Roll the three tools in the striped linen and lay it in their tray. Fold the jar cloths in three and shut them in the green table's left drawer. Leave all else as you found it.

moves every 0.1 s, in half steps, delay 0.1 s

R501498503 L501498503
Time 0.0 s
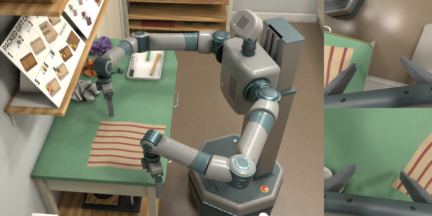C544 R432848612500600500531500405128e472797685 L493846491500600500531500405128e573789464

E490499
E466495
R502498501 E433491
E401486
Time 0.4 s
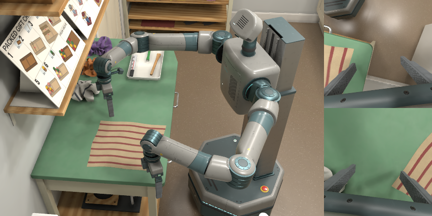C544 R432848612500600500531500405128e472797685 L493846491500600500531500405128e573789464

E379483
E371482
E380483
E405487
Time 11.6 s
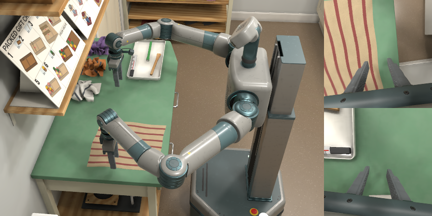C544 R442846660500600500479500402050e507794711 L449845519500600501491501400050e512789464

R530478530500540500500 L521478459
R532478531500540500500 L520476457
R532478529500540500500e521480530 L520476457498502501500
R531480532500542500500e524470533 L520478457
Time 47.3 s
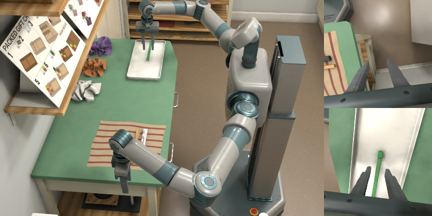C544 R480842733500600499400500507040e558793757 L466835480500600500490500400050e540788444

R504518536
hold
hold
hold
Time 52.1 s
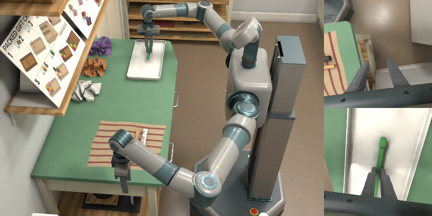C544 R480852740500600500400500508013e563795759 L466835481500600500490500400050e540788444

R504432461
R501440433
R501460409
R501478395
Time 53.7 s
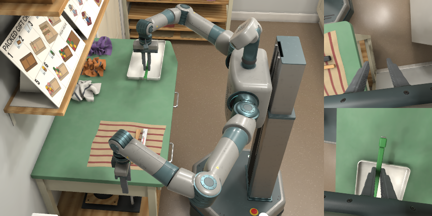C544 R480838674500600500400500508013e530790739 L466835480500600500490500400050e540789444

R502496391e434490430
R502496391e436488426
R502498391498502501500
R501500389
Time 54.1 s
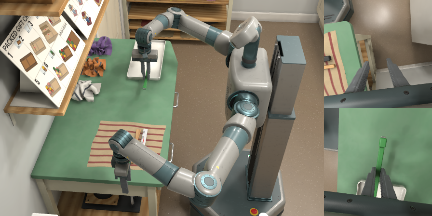C544 R479838654500600500400500508013e518788727 L466835480500600500490500400050e540788444

R499498390
R500498392
R502498391
R502498391
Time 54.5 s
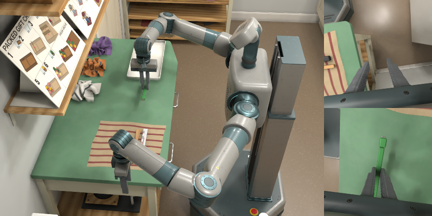C544 R479838633500600500400501509013e507786712 L466835480500600500490500400050e540788444

R502498391
R500496392
R502496391
R502496391
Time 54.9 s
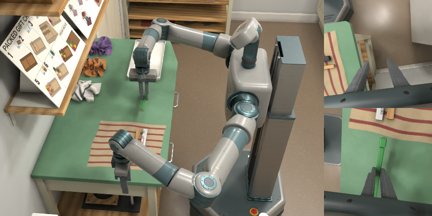C544 R479838613501600500400501509013e499785694 L466835480500600500490500400050e540788444

R502498391
R502498391
R502498391
R502498391
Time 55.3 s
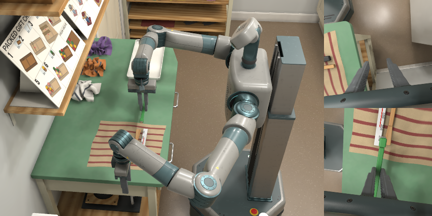C544 R478838593501600500400501509013e495784675 L466835480500600500490500400050e540788444

R500500392
R500502392
R500508392499502503500
R501516395
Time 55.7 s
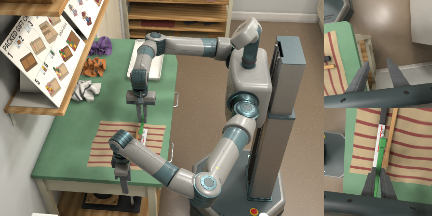C544 R478838573501600500400501509013e493783656 L466835480500600500490500400050e540788444

R501524409
R499530428498500501500
R499530447
R501524464
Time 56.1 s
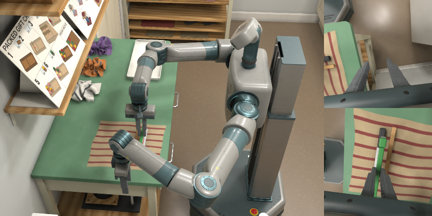C544 R478842555500600500400500510013e495784638 L466835480500600500490500400050e540788444

R502512481
R501504493
hold
hold
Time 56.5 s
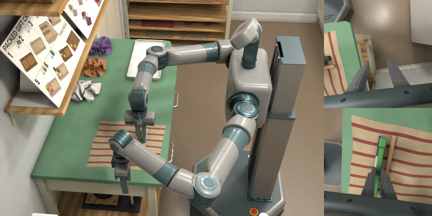C544 R477845550500600500400500510013e496786634 L466835480500600500490500400050e539788444

hold
hold
hold
R504496505
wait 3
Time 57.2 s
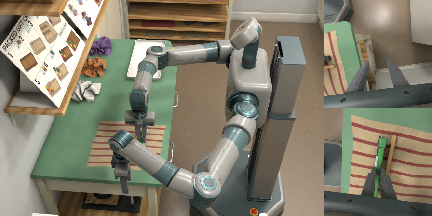C544 R478846551500600500400500509013e496786634 L466835480500600500490500400050e540788444

R501502502
R501506502
R501512502
R501514502
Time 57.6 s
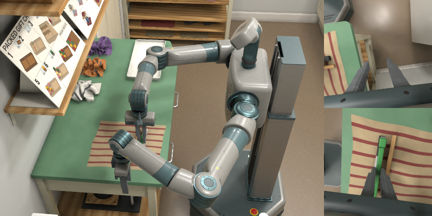C544 R477846551500600500400500510013e496787634 L466835480500600500490500400050e540788444

R501516502
R502518504
R502516504
R503510501
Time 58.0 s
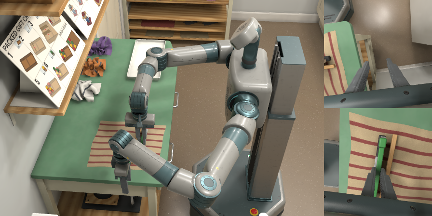C544 R477850551500600500400500509013e496789634 L466835480500600500490500400050e539788444

R503504501
hold
hold
hold
R501498502500500500540
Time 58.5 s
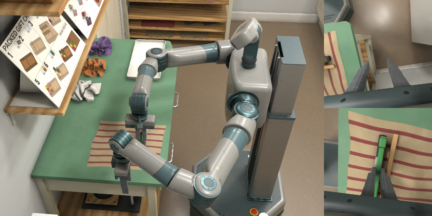C544 R477851551500600500400500509013e496790634 L466835480500600500490500400050e539788444

R501498502500500500540
R503498501500500500535
hold
hold
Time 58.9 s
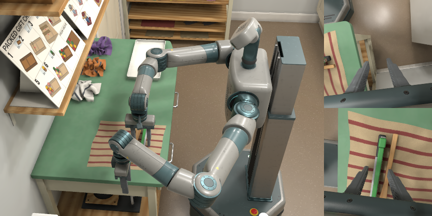C544 R477851551500600500400500510066e496790634 L466835480500600500490500400050e539788444

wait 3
R497498504
R494496505
R490498507
R489498510
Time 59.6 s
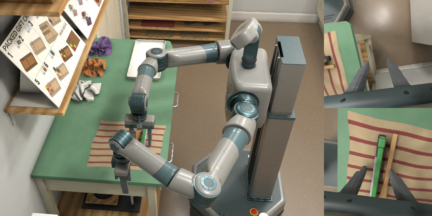C544 R477851551500600500400500510066e496790634 L466835480500600500490500400050e539788444

R491504509
R494510505
R497512504
R501510502
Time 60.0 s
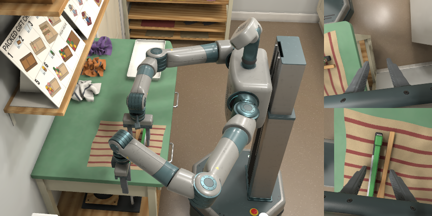C544 R475852552500600500400500509066e495790635 L466835480500600500490500400050e539788444

hold
hold
hold
R501498502500500500497
R501498502500500500496
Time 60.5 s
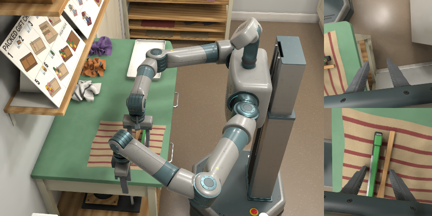C544 R474853552500600500400500509066e495791635 L466835480500600500490500400050e539788444

hold
R503498501501500502497
hold
R503498501500500500497
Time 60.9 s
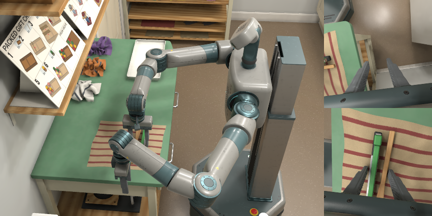C544 R474854552500600500400500510059e495791635 L466835480500600500490500400050e540788444

hold
R502498504500500500497
hold
R501498502500500500497
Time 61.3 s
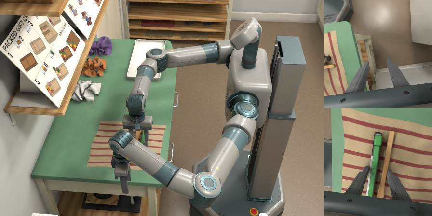C544 R474854552500600500400500509053e495791634 L466835480500600500490500400050e540788444

hold
R503498501500500500497
hold
R504498503498500501497
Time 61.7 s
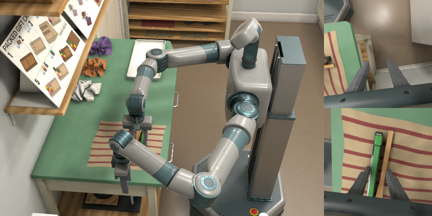C544 R474854552500600500400500510047e495791634 L466835480500600500490500400050e540788444

hold
R501498502500500500497
hold
hold
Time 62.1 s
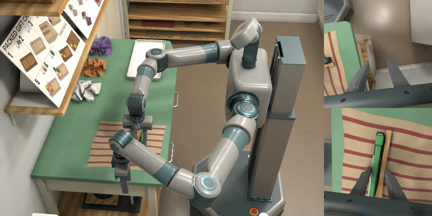C544 R474854552500600500400500509041e495791635 L466835480500600500490500400050e539788444

hold
hold
R503498501498500501509
hold
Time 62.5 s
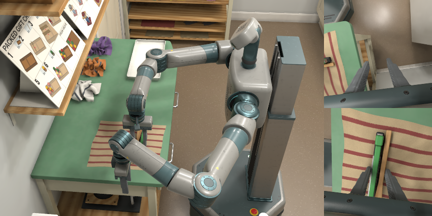C544 R474854552500600500400500509041e495791634 L466835480500600500490500400050e539788444

hold
hold
hold
hold
R502484504 L502498504500500500486
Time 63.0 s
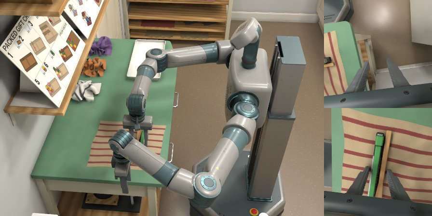C544 R474854552500600499400500509050e495791635 L466835480500600500490500400050e539788444

R503468505
R503448507 L504498505
R505436511500496500500 L508498507
R512434521500486500500 L516500515
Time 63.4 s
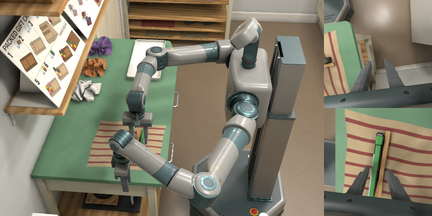C544 R474848553500600499400500509050e495788635 L466835481500600500490500400036e539788444

R518444534502474499500 L522502523
R524464542500464500500 L529502528
R526482545500460500500 L530502530
R526494545500458500500 L532502529500498500500
